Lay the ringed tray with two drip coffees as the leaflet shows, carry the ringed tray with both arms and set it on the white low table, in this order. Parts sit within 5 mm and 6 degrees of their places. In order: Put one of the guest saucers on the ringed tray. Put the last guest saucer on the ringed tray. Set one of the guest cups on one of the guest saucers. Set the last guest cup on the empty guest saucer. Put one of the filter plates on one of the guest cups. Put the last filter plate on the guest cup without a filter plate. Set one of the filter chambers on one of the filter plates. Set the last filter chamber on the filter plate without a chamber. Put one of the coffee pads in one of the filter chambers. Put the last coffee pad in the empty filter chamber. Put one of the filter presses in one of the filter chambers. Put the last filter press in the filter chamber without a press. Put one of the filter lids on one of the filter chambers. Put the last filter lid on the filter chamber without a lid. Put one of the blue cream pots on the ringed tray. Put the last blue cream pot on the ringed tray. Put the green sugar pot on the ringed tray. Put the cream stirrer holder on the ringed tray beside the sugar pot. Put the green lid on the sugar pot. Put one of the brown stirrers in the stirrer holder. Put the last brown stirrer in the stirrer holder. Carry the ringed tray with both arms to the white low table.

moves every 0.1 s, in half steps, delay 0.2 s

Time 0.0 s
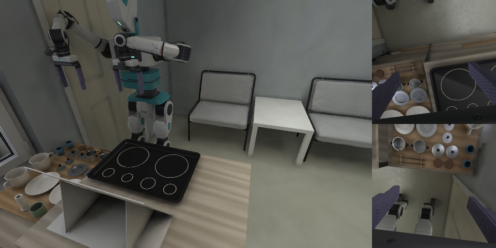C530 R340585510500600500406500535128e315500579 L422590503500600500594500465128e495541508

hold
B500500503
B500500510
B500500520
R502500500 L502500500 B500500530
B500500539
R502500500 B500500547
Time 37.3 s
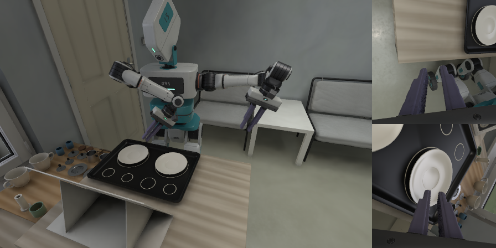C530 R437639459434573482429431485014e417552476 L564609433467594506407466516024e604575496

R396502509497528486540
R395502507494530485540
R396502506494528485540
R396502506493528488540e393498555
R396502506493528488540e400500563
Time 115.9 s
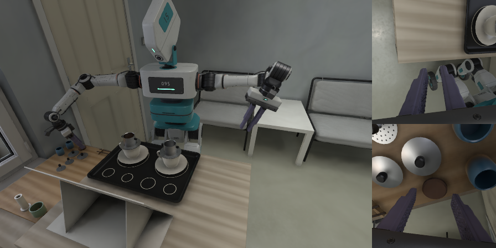C530 R320688510526594522436499577066e337589551 L564609433467594506407466516024e604575495

hold
hold
hold
hold
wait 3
R498500501500500500460
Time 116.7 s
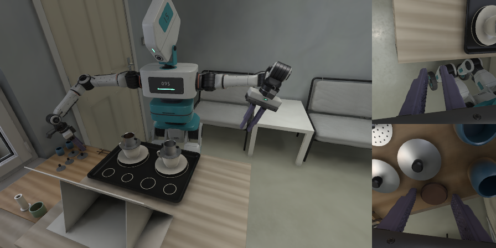C530 R320690510526594522436500577066e337589551 L564609433467594506407466516024e604575495

R498500501500500500460
R500500500500500500460
hold
hold
R500500500500500500460
R500500500500500500490
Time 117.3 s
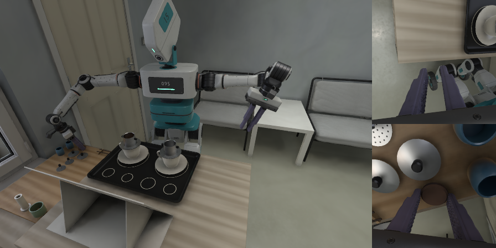C530 R320690510526594522436500577049e337589551 L564609433467594506407466516024e604575495

R500500500500500500490
R500500500500500500490
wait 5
R502474499
R507446496
R531434486500502500500
R555436471
R569436463501502497500
R573436463501504497500
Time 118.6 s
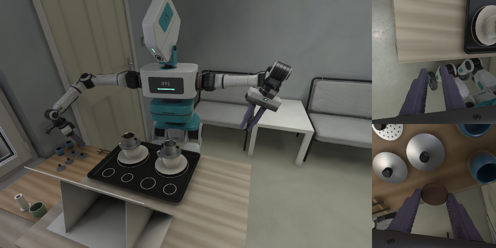C530 R324679508525594521437500577049e337587557 L564609433467594506407466516024e604575495

R573436463
R572436461501502497500
R574436460501502497500
R574436460501504497500
R572436461
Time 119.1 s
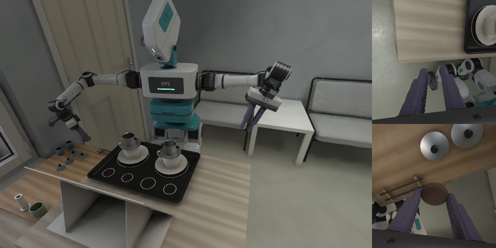C530 R344661497526594521438500579049e337586556 L564609433467594506407466516024e604575495

R572436461501502497500
R572436461
R572436461499502498500e500484454
R572436461499504498500e503478451
R573438463e505478445
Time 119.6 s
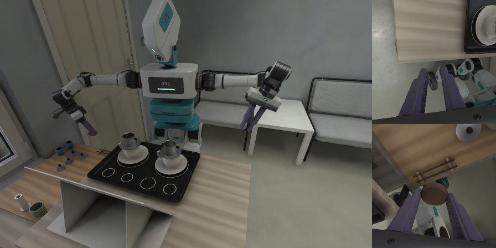C530 R364643486527594520440500580049e337584546 L564609433467594506407466516024e604575495

R572438461502504499500e507474442
R574438460
R576442459499502498500
R576450459499502498500
R579458457499504498500
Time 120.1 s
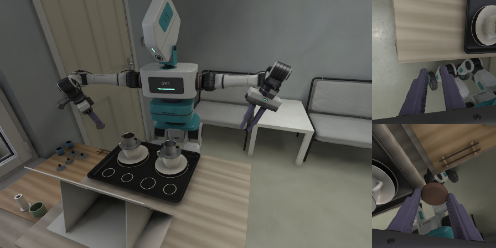C530 R385625475527594520443499582049e339576528 L564609433467594506407466516024e604575495

R583466455
R585474455499502498500e535470434
R586484454499504498500e540468435
R588490453
R590496452
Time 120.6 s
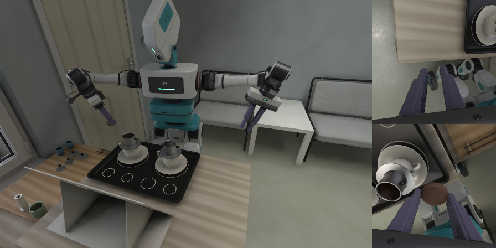C530 R407616463528594519445499583049e348568509 L564609433467594506407467516024e604575495

R592498451499504498500
R592500451
R592500451497504499500
R592500451e572486443
R592500448e578486447
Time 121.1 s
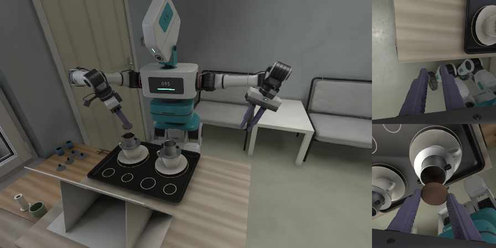C530 R433615450529594519447499585049e365565490 L564609433467594506407467516024e604575495

R591500449499504498500
R592500451
R592500451497504499500 L500500500
R591500449
R585500452
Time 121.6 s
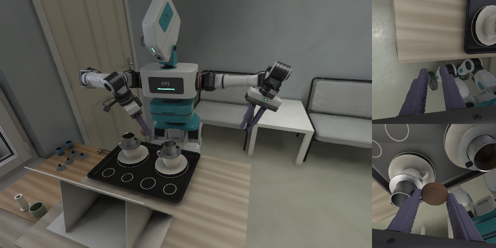C530 R458614436530594519449499586049e389563476 L564609433467594506407467516024e604575495

R553500472497502499500
R515500490
hold
R497500499
R503504501
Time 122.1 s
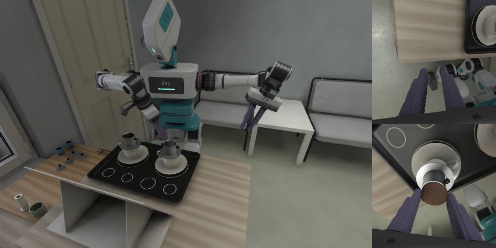C530 R473614428530594517451501587049e403563473 L564609433467594506407466516024e604575495

R516516509
R529530516501500502500
R533536519
R530532518
R517526511
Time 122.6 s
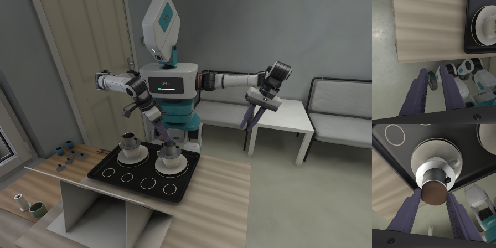C530 R477619431530594517451500587049e405566472 L564609433467594506407466516024e604575495

R505518504502500499500
R500514500
R499514498
hold
R500502500
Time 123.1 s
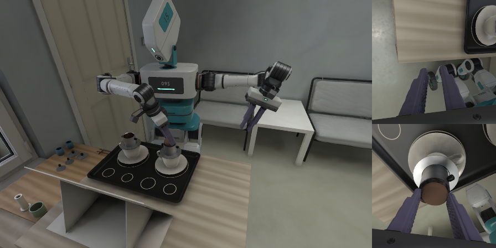C530 R480625433530594518451499587049e405568471 L564609432467594506407466516024e604575495

hold
hold
R500500500500500500514
hold
hold
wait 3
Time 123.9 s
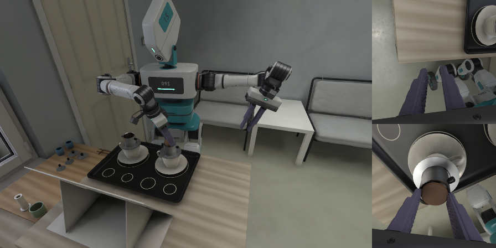C530 R480626433530594518451499587060e405568471 L564609433467594506407466516024e604575495

hold
hold
R494472501e498480505
R482448505498504501500
R450460513498510501500
R417486522499514503500
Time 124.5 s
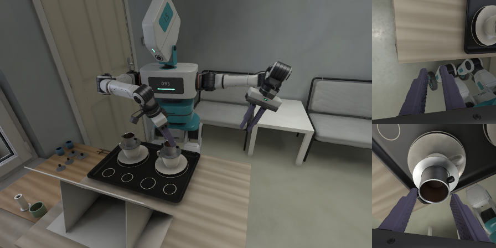C530 R479622433530594517451500587063e403565472 L564609432467594506407466516024e604575495

R400498524499516503500
R400500524501516502469
R401500526501516502500e409494547
R399502527500516504500
R399502527500516504500
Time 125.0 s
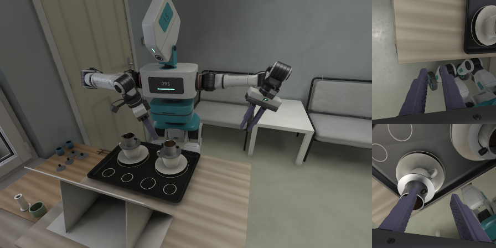C530 R456618439530595511464500593063e377562482 L564609433467594506407466516024e604575495

R398500525502516504500
R398500525502516504500
R399500527500516504500e438506565
R401502526500516504500e445506566
R402504525502516504500e449512566
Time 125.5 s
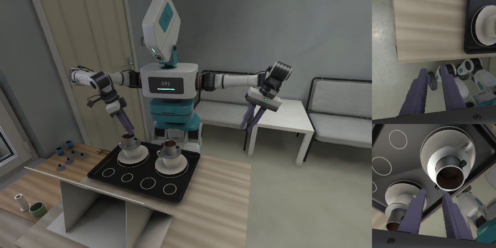C530 R428618446529595506479500598032e356564500 L564609432467594506407466516024e604575495

R402510525502516504500e455516565
R402516525500516504500
R404522524500516504500
R409528524502516504500
R410536523502518504500
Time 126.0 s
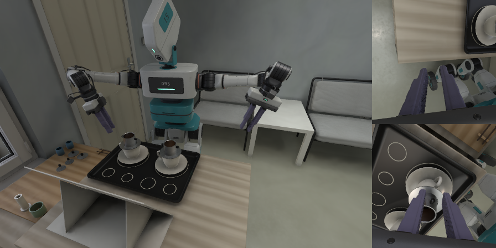C530 R400621453527596501495500600032e344569518 L564609433467594506407466516024e604575495

R410542523500518504500
R412548522500516504500
R414554521500516504500
R414554521500516504500
R414554521502516504500
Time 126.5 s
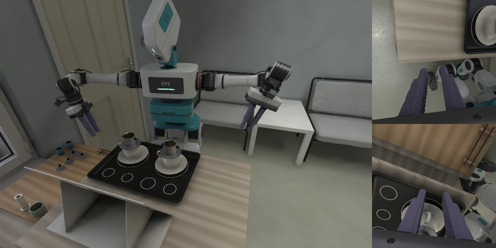C530 R375632460525597497511500599032e338578535 L564609433467594506407466516024e604575495

R414554521502518504500
R414554521500518504500
R413554524500516504500
R413554524500516504500
R414554521500518504500
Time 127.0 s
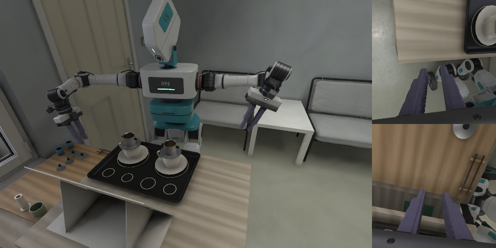C530 R351648466521598494527500596032e337584546 L564609433467594506407466516024e604575495

R414554521502518504500
R414554521502516504500
R414554521500516504500
R415554523500518504500
R421550522500516504500
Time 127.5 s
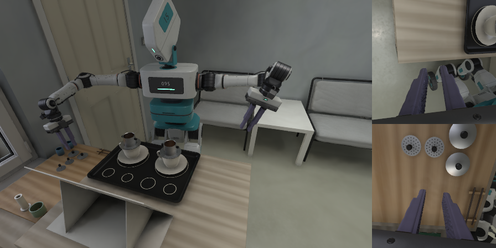C530 R327663472518598493542499591032e337586549 L564609432467594506407466516024e604575495

R450530513e497498490
R483510502e498496496
Re497498499
R502498499500502500500
R500498500
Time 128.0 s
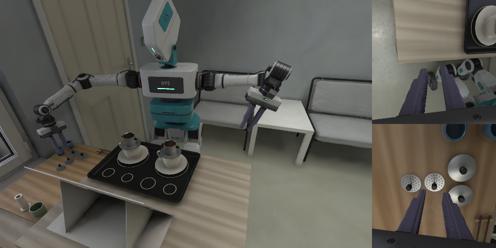C530 R314671476515598491550500587032e337586547 L564609433467594506407466516024e604575495

hold
R502506499
R505530497
R509554495
R507558496
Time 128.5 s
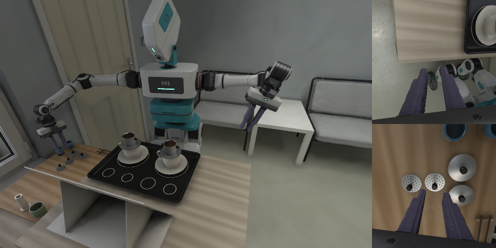C530 R314672476515598491551500586032e337587546 L564609433467594506407466516024e604575495

R505548497
R502534499
R500524500
R500512500
hold
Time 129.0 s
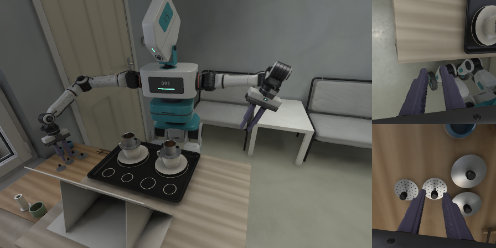C530 R315685475515598491551500586032e337589542 L564609432467594506407466516024e604575495

hold
R500500500501500502468
hold
hold
hold
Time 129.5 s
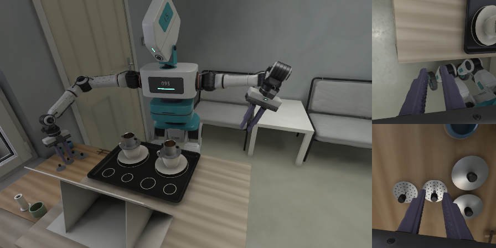C530 R315686475514599491551500586032e337589542 L564609433467594506407466516024e604575495

hold
hold
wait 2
R502472499
R508444498499498498500
R532430492499496498500
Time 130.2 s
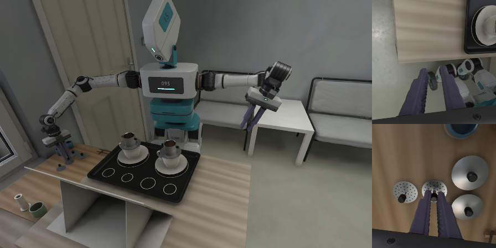C530 R316684475514599491551500586012e337588543 L564609432467594506407466516024e604575495

R560432486502496499500
R574432481502494499500
R577432479500494500500
R578432481500494500500
R578432481501494497500
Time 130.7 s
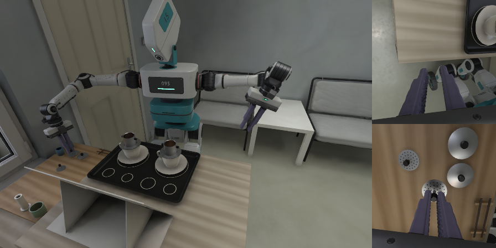C530 R331665471514599492547501588012e337586549 L564609433467594506407466516024e604575495

R578432481501494497500
R580432480501494497500e500482479 Le498500501
R580432480501494497500
R577430479500494500500
R578432481502494499500
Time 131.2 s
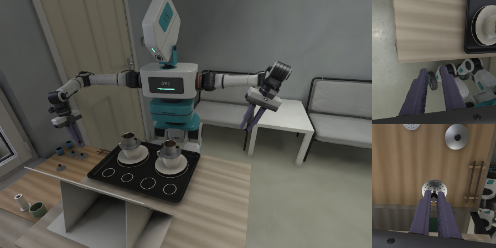C530 R353646465516598492542501591012e337582545 L564609433467594506407466516024e604575495

R578432481501494497500
R578432481501494497500
R577432479500494500500
R579434478500494500500e515458449
R582438479499494498500
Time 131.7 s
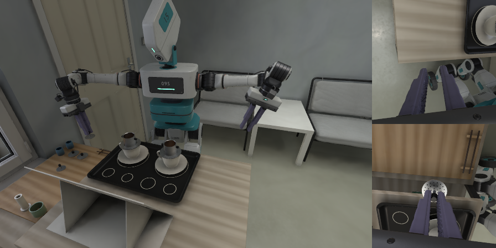C530 R374627460516599494537500593012e338575533 L564609433467594506407467516024e604575495

R583444478499494498500
R585454477
R588464478500494500500
R592470478499494498500
R595480474499494498500e542466439
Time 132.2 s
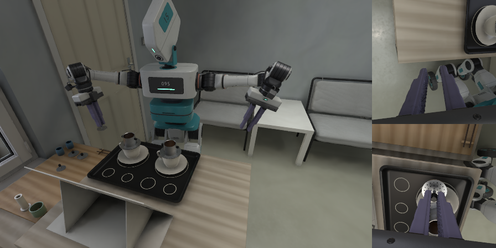C530 R398612454516599495532500595012e346564517 L564609432467594506407467516024e604575495

R599488474499494498500e548468438
R601494473499494498500e553474438
R601498473499494498500e558478439
R601500473499494498500e564480441
R602500475499494498500
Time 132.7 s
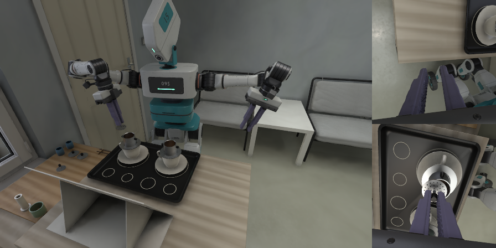C530 R426609446517599496526500596012e360556499 L564609433467594506407467516024e604575495

R602500475499494498500
R601500473499496498500
R603498472499496498500
R603498472497494499500
R602500475497494499500e592492464
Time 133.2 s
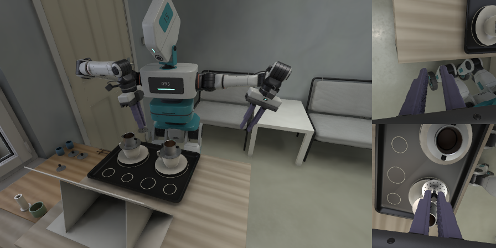C530 R454609439517598497521499598012e382553484 L564609432467594506407467516024e604575495

R596500476499494498500e588494473
R558500485
R518500495
hold
hold
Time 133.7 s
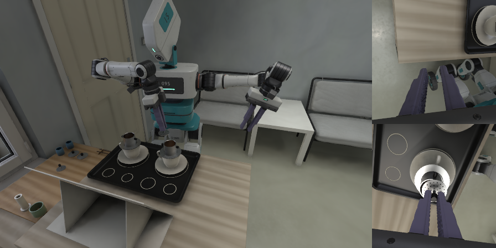C530 R474609434518598497518500598012e400552478 L564609432467594506407466516024e604575495

R512522493
R527544488
R530548488499500503500
R523540492
R512530496
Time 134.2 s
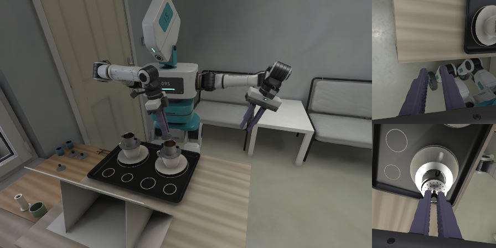C530 R478616432517599497518500598012e404555476 L564609432467594506407466516024e604575495

R504520498
R500520500
R500526500
R500536500
R500544500
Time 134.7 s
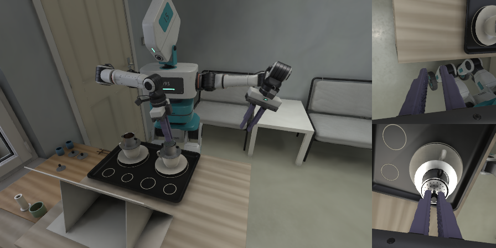C530 R479624432517599497518500598012e404559474 L564609433467594506407466516024e604575495

R500538500
R500526500
R498514501
hold
hold
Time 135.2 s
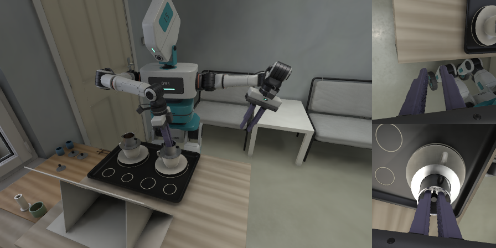C530 R479632432517599497518500598012e404562473 L564609433467594506407466516024e604575495

hold
R502500499500500500515
R500500500500500500505
R500500500
hold
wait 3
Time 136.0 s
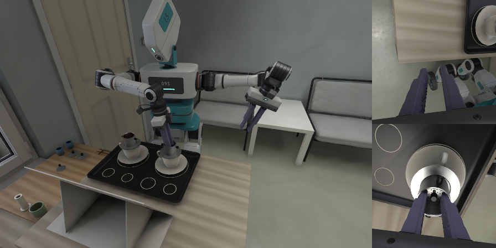C530 R479632432517599497518500598017e404562473 L564609433467594506407466516024e604575495

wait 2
R500466500
R496436500
R475438504500502500500
R447460508501504502500
R421480513501506502500
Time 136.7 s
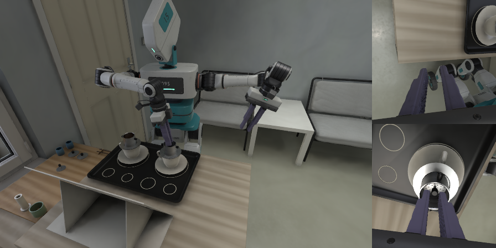C530 R478623432517598497518500598017e402558475 L564609433467594506407466516024e604575495

R402494516501508502500e417486531
R394500518502510504500e415492537
R394500518502508504515e418500537
R394502518502508504500
R394502518502508504500
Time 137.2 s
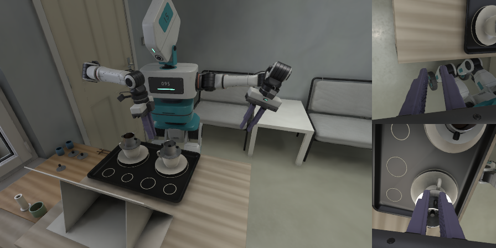C530 R454620436515599496525501597017e380556483 L564609433467594506407466516024e604575495

R394500518503508505500
R394500518503510505500
R394502518502510504500
R394502518502508504500e444510557
R396506517502508504500e452510555
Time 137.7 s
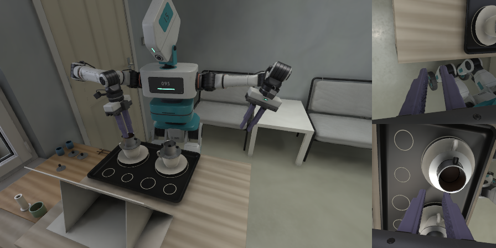C530 R424620441512599495533501594032e360559497 L564609432467594506407466516024e604575495

R400510517502508504500
R400518517502508504500
R400526517502510504500
R402534516503510505500
R407538516503508505500
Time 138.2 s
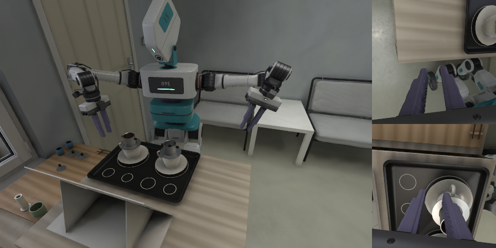C530 R396623446509599495540500591032e347565513 L564609433467594506407466516024e604575495

R408544515502508504500e476524545
R408552515502510504500e480522543
R408554515502510504500
R409554517502508504500
R411554516502508504500
